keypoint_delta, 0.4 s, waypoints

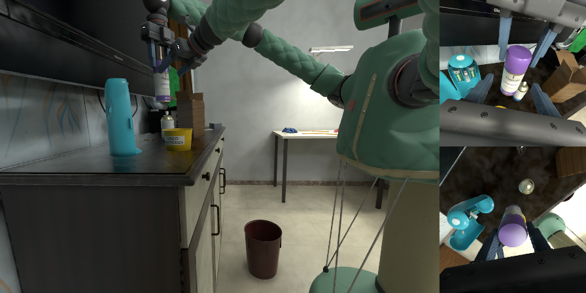R -206 -165 732, 0 100 0, 56 0 83, 53. L -161 -140 699, -74 43 51, 57 -1 82, 75. Base. Camera 1077, 0 17 98, 100 2 0

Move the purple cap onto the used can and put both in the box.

R499500501506501508495501492 L472516518504497503500499506 B500500500
